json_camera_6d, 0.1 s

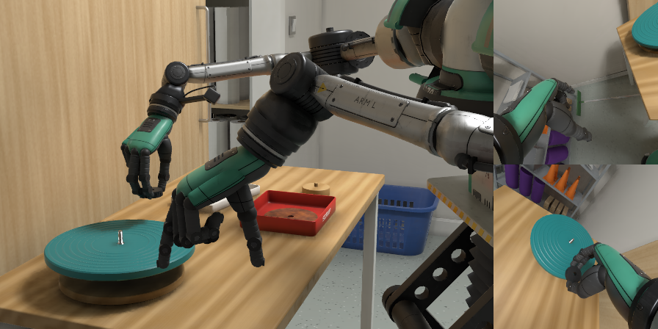R -177 45 1290, 3 97 25, -53 23 -81, 30, tips 15 24 124, 24 68 125, 6 70 125, -10 43 56, -22 42 51. L -42 105 771, 0 97 24, 100 -1 5, 64, tips 16 7 124, 16 -100 125, 6 -44 74, -10 -40 66, -21 -39 60. Base. Camera 1292, -1 -97 -25
{"right": {"position": [-0.177, 0.045, 1.290], "rotation": [0.846, 0.110, -0.521, -0.532, 0.232, -0.814], "gripper": 0.030, "thumb": [0.015, 0.024, 0.124], "index": [0.024, 0.068, 0.125], "middle": [0.006, 0.070, 0.125], "ring": [-0.010, 0.043, 0.056], "little": [-0.022, 0.042, 0.051]}, "left": {"position": [-0.042, 0.105, 0.771], "rotation": [-0.049, -0.244, 0.968, 0.999, -0.010, 0.048], "gripper": 0.064, "thumb": [0.016, 0.007, 0.124], "index": [0.016, -0.100, 0.125], "middle": [0.006, -0.044, 0.074], "ring": [-0.010, -0.040, 0.066], "little": [-0.021, -0.039, 0.060]}, "base": [0.000, 0.000, 0.000]}

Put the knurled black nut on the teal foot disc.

{"right": {"position": [-0.200, 0.063, 1.227], "rotation": [0.941, 0.060, -0.334, -0.338, 0.248, -0.908], "gripper": 0.014, "thumb": [0.016, 0.037, 0.121], "index": [0.023, 0.065, 0.125], "middle": [0.006, 0.063, 0.123], "ring": [-0.010, 0.043, 0.056], "little": [-0.021, 0.041, 0.052]}, "left": {"position": [-0.042, 0.105, 0.771], "rotation": [-0.049, -0.245, 0.968, 0.999, -0.010, 0.048], "gripper": 0.064, "thumb": [0.015, 0.007, 0.124], "index": [0.015, -0.100, 0.125], "middle": [0.006, -0.044, 0.074], "ring": [-0.010, -0.040, 0.066], "little": [-0.021, -0.039, 0.060]}, "base": [0.000, 0.000, 0.000]}
